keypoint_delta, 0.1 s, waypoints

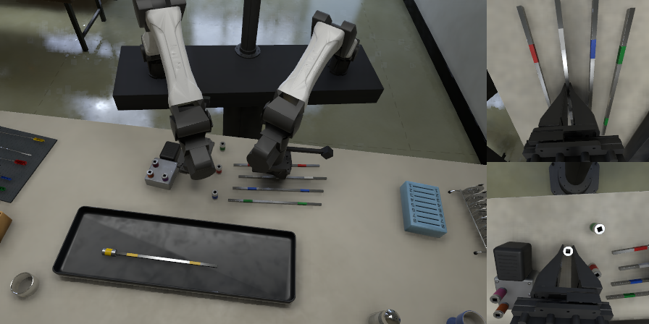R -61 722 529, 5 98 21, 97 0 -23, 15. L 162 735 468, 0 100 0, 1 0 -100, 5. Camera 747, 6 82 57, 100 -7 0

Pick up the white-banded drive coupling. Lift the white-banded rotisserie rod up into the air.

R520502571482494377464494382 L501500502499499503498500493
